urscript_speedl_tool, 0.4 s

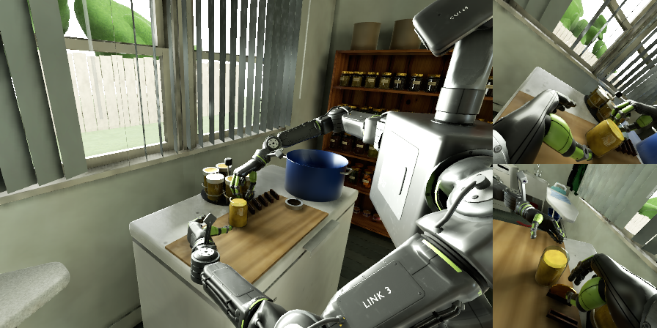R 6 440 881, -7 97 -25, -93 -15 -34, 18, tips 15 30 125, 24 63 125, 6 63 125, -10 40 66, -21 39 59. L -82 457 711, 45 21 87, 89 0 -46, 88, tips 15 6 124, 20 -95 127, 4 -100 125, -12 -100 122, -27 -98 106. Base. Camera 527, 1 34 94, 100 -4 0

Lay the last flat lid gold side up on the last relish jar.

speedl(in_tool([-0.005, -0.006, 0.028, 0.00, 0.00, 0.00]), a=5) # right
rq_move(240) # right
set_thumb([0.002, 0.012, -0.001]) # right
set_index([-0.001, -0.010, 0.000]) # right
set_middle([0.000, -0.006, 0.000]) # right
set_ring([0.000, 0.000, -0.003]) # right
set_little([0.000, 0.000, 0.000]) # right
speedl(in_tool([0.000, 0.000, 0.000, 0.00, 0.00, 0.00]), a=5) # left
rq_move(19) # left
set_thumb([0.000, 0.000, 0.000]) # left
set_index([0.000, 0.000, 0.000]) # left
set_middle([0.000, 0.000, 0.000]) # left
set_ring([0.000, 0.000, 0.000]) # left
set_little([0.000, 0.000, 0.000]) # left
set_base([0.000, 0.000, 0.000])
